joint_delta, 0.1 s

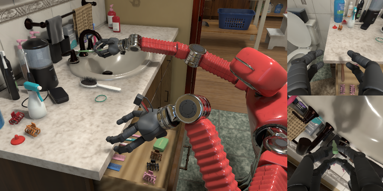R joints 138 18 -99 38 60 -35 -90, 1012 -250 925, 97 -6 -25, -13 73 -67, 6, tips 18 -11 146, 18 11 147, -18 5 145, -18 -4 145. L joints 118 74 -40 114 -106 88 -56, 629 420 937, 85 0 -53, 0 -100 0, 62, tips 18 39 147, 18 -39 147, -18 -39 147, -18 39 147. Torso joints 50. Camera 413 917 1392, 23 -82 -52, -96 -27 -1

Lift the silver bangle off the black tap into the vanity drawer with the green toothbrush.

R504498480510478496453494t500530482i501455466m500462470r500539469 L500500500500500500500501t500500500i500500500m500500500r500500500
